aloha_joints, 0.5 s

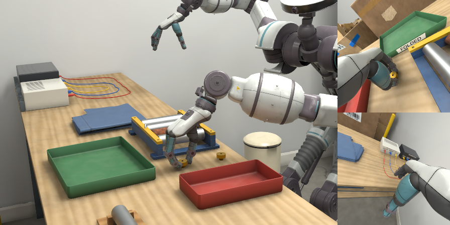R joints 98 135 -47 129 91 -69 51, 361 -651 236, 0 0 -100, 71 -70 0, 119, tips 21 -14 152, 30 130 154, 6 130 155. L joints 111 32 -67 85 53 -75 38, 930 98 26, 0 1 -100, -98 18 0, 19, tips 21 -40 153, 34 -78 155, 9 -80 154. Torso joints 292. Base. Camera 1785 1115 575, -60 -75 -29, -77 63 -4
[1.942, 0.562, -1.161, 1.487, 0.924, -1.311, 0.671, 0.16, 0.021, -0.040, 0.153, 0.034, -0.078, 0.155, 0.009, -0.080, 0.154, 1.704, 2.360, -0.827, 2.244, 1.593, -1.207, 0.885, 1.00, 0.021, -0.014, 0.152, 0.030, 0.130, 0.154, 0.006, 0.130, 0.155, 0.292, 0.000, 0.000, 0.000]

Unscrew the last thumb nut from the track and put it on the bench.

[1.938, 0.562, -1.162, 1.487, 0.920, -1.308, 0.672, 0.20, 0.021, -0.037, 0.152, 0.034, -0.081, 0.155, 0.009, -0.083, 0.154, 1.703, 2.360, -0.827, 2.244, 1.592, -1.207, 0.885, 1.00, 0.021, -0.014, 0.152, 0.030, 0.130, 0.154, 0.006, 0.130, 0.155, 0.292, 0.000, 0.000, 0.000]
